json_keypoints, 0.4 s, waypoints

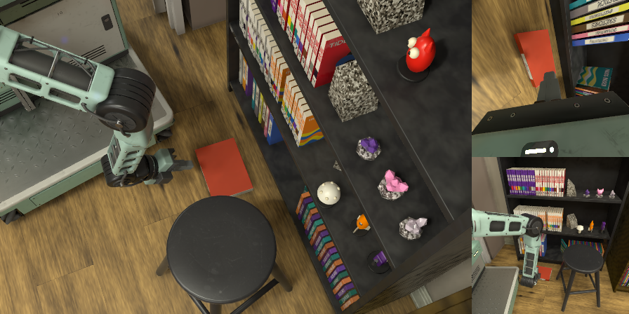R 457 245 142, 12 78 -62, 10 61 79, 0. Camera 1037 38 1610, -33 21 -92, 52 85 0
{"arm": {"points": [442.6, 151.6, 215.9, 456.4, 238.9, 134.1, 458.4, 251.1, 149.8]}}

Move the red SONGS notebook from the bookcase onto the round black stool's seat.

{"arm": {"points": [442.9, 152.0, 138.4, 456.8, 239.3, 56.6, 458.8, 251.4, 72.3]}}
